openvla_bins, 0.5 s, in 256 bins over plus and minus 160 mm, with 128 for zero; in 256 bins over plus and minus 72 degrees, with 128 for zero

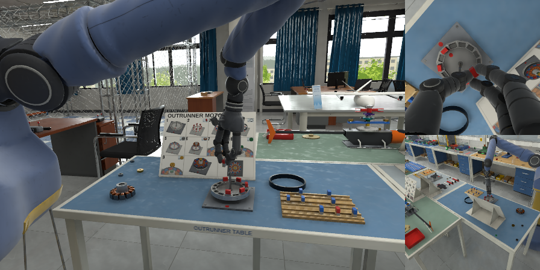R 86 83 972, -10 95 29, -48 -30 82, 0, tips 0 -10 176, 15 13 179, -15 5 176. Base. Camera 441, -4 -97 -23

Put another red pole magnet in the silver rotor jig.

107 168 142 128 130 128 0 128 128 128 128 127 127 128 128 128 128 128 128
